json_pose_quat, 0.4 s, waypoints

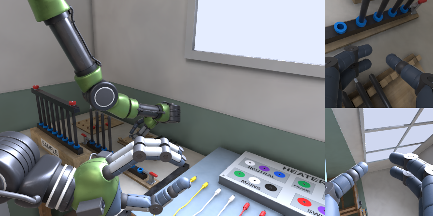R 405 -221 422, 97 0 25, -25 0 97, 30, tips 0 -24 146, 12 23 147, -12 23 147. L 311 526 116, -73 6 -68, -17 95 26, 19, tips 0 19 146, 12 -18 147, -12 -18 147. Base. Camera 357 -504 619, 8 94 -34, 100 -8 3
{"right": {"position": [0.405, -0.221, 0.422], "rotation": [0.561, 0.432, 0.431, 0.559], "gripper": 0.030, "thumb": [0.000, -0.024, 0.146], "index": [0.012, 0.023, 0.147], "middle": [-0.012, 0.023, 0.147]}, "left": {"position": [0.311, 0.526, 0.116], "rotation": [0.387, 0.129, -0.909, -0.087], "gripper": 0.019, "thumb": [0.000, 0.019, 0.146], "index": [0.012, -0.018, 0.147], "middle": [-0.012, -0.018, 0.147]}, "base": [0.000, 0.000, 0.000]}

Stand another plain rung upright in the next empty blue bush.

{"left": {"position": [0.342, 0.559, 0.096], "rotation": [0.195, 0.264, -0.944, -0.044]}}
